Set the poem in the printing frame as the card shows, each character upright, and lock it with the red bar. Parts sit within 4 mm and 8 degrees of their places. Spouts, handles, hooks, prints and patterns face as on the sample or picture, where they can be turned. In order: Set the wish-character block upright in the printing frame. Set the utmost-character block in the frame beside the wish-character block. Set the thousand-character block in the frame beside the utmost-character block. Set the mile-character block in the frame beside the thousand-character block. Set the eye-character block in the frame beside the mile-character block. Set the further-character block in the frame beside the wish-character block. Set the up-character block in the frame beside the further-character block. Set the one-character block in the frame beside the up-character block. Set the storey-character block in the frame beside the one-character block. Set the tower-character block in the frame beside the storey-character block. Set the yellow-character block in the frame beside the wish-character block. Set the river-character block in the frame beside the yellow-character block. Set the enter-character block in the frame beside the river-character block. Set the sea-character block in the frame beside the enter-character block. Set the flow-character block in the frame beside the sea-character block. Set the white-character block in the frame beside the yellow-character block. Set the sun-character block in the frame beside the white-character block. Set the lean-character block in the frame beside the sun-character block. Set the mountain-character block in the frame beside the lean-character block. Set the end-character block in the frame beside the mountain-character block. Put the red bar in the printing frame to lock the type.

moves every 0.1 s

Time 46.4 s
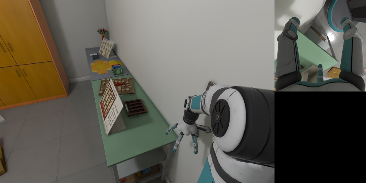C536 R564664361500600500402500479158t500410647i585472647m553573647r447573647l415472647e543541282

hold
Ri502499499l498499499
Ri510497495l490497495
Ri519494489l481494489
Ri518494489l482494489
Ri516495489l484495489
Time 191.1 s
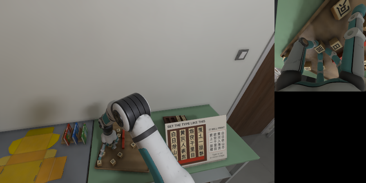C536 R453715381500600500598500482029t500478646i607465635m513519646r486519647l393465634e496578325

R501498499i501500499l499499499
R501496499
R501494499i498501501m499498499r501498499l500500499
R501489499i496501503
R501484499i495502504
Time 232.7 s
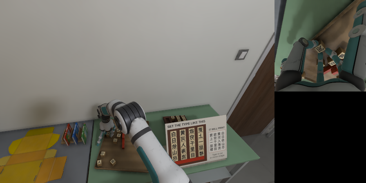C536 R445715405500600500599500484029t500478647i611464630m514519647r487519647l389464631e493595335

Rm499499500
Ri498500501r501498500
Rt500503499i497501503m498498499r502497499l502500502
Ri495501504m498497499l503501502
R501496499i495502504
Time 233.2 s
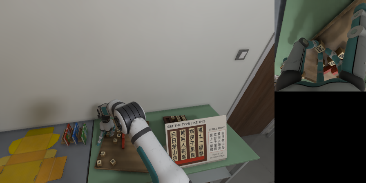C536 R445715405500600500599500484027t500478646i607465634m513518646r488518646l393465634e493595335

R501493499i497501502
R501488500i497501502m499498499l499499499
R501484500i497501502
R501481499
R501482499
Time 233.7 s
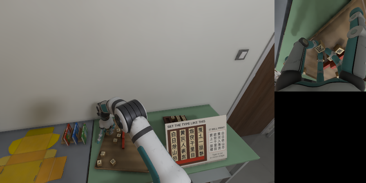C536 R445708405500600500599500484027t500478647i602467638m513518646r488517646l396466637e494591334

R501486499
R501492499
R501495499
hold
hold
Rm500497499
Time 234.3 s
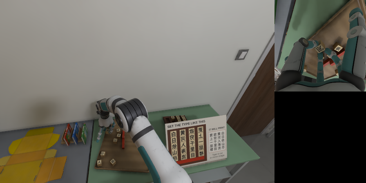C536 R445705405500600500599500484027t500478647i602467638m513518646r488517646l396466636e495589333

hold
R503498500500499500500
R505495500500497500500
R512490502500492500500
R519486504500487500500t500504498r500498500
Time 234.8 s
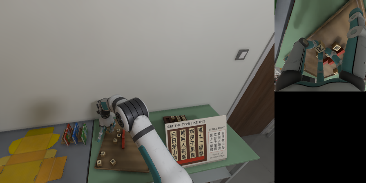C536 R447703405500600500599500490027t500478647i602467638m513518646r488517646l396466636e496588333

R530484506500479500500
R539484508500472500500
R547488510500467500500
R550493511500464500500
R552497512500462500500
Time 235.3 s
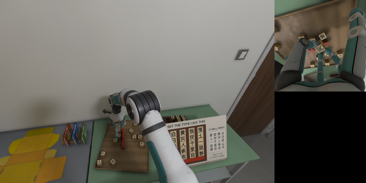C536 R467697410500600500591500541027t500479646i602467638m513518646r488518647l395466636e507580333

R552498512500461499500
R553499512501461499500
R553499511501461500500
R552498512500461500500
R552499512500462499500
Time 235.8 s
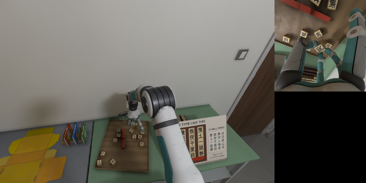C536 R494697417500600500542500591027t500479646i602467638m513518646r488518647l395466636e519576336

R552500512500462499500
R552499511500461500500
R552499511500461500500
R553499511500461499500
R553499512500461499500
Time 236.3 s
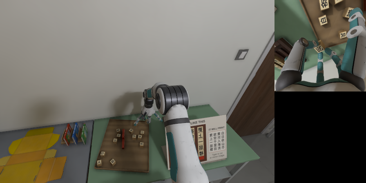C536 R522697424500600500473500596027t500479646i602467638m513518646r488518647l395466636e532577339

R552499512501461500500
R552499512501462500500
R552499511500462499500
R552499511500461499500
R551500512500461500500
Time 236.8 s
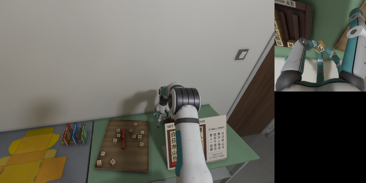C536 R549697431500600500416500555027t500479646i602467638m513518646r488518647l395466636e544582343

R550501511500462500500t500503499m498498499r501497498
R548503511501464499500
R541506509501469499500
R533509507501475500500
R523512504500483500500
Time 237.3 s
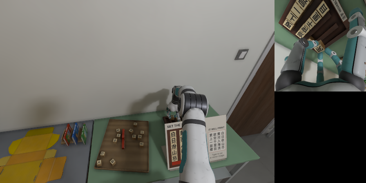C536 R571699436500600500400500502027t500478647i602467638m513518646r488517646l395466636e555592346

R514514502500490499500
R505515501501495499500
R501514500
R500511499
R500507499500500500500
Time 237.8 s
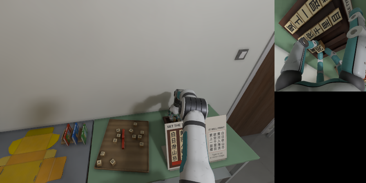C536 R576707437500600500401500488027t500478647i602467638m513518646r488517646l395466636e557598348

R500504499
hold
hold
Rm500498499r501498500
hold
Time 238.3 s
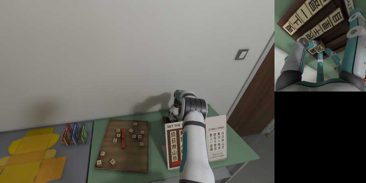C536 R576709437500600500401500488027t500478647i602467638m513518646r488517646l395466636e557599349

hold
hold
hold
R499499499
hold
R499499499
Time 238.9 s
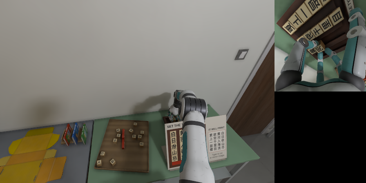C536 R576709437500600500401500488027t500479647i602467638m513518646r488517647l395466636e557599349

hold
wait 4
R499499498500498500500
R499500497500496500500
hold
R500500498
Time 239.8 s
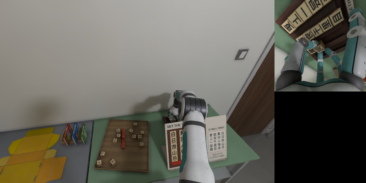C536 R576709437500600500401500484027t500479647i602467638m513518646r488517647l395466636e557598349

R500502499
R500503499
R500502500
R499502501
R499502502
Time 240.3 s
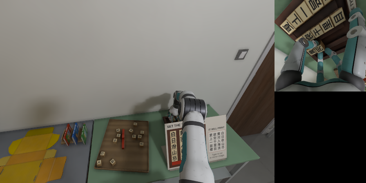C536 R576711437500600500401500484027t500478647i602467638m513518646r488517647l395466636e557599349

hold
R500500501
R499501500
R499502499
hold
